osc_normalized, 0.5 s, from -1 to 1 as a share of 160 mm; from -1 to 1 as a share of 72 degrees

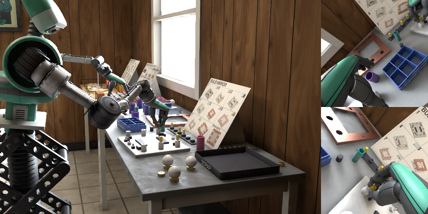R 574 65 827, 2 0 -100, 93 38 2, 1, tips 14 37 124, 25 53 125, 6 54 124, -10 43 56, -22 42 51. L 439 359 918, 1 -1 -100, -99 17 -1, 96, tips 15 12 123, 21 -106 124, 4 -106 125, -13 -107 122, -28 -104 102. Base. Camera 125 -1491 1222, 28 94 -19, 96 -28 -1

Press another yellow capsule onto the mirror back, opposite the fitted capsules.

[0.002, 0.001, 0.108, 0.000, 0.000, 0.000, 1.00, 0.000, 0.000, 0.000, 0.000, 0.000, 0.000, 0.000, 0.000, 0.000, 0.000, 0.000, 0.000, 0.000, 0.000, 0.000, 0.000, 0.000, 0.000, 0.000, 0.000, 0.000, -1.00, 0.000, 0.000, 0.000, 0.000, 0.000, 0.000, 0.000, 0.000, 0.000, 0.000, 0.000, 0.000, 0.000, 0.000, 0.000, 0.000, 0.000, 0.000]
